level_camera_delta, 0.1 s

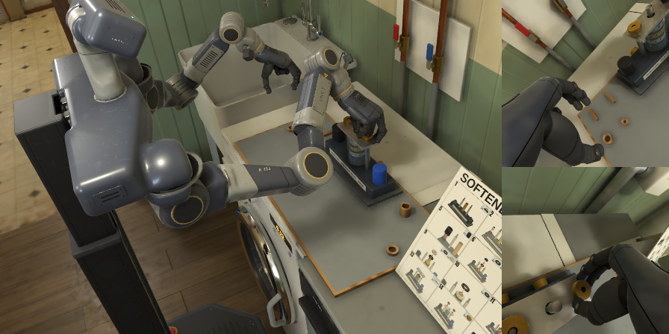R 191 813 1045, 0 100 0, 85 0 -52, 22, tips 15 28 124, 24 65 125, 6 66 125, -10 41 57, -21 40 52. L -22 774 1278, 0 100 0, -99 0 -12, 60, tips 15 -9 124, 24 -84 125, 7 -85 126, -10 -40 66, -21 -40 59. Base. Camera 1839, -9 64 76, 99 15 0

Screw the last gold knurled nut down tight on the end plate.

R501500499500477500485t501507498i499497499m500496499r500500499l500500500 L500500500500500500501t500500500i500500500m500501500r500500500l499500500 B500500500
